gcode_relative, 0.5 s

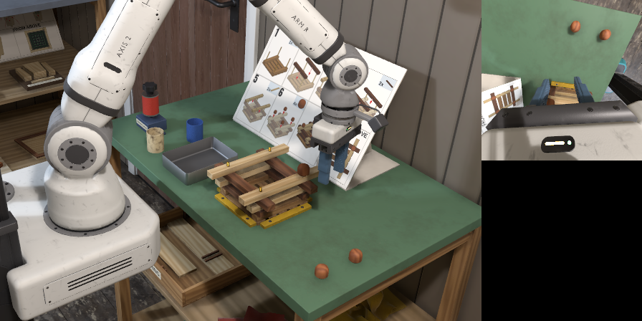R 482 -227 143, 0 0 -100, -97 -26 0, 47. Base. Camera -320 -975 828, 52 68 -53, 81 -59 3

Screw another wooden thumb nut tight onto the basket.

G91 G1 X-12.2 Y-71.0 Z-28.3 A0.4 B0.2 C41.0 S46.9
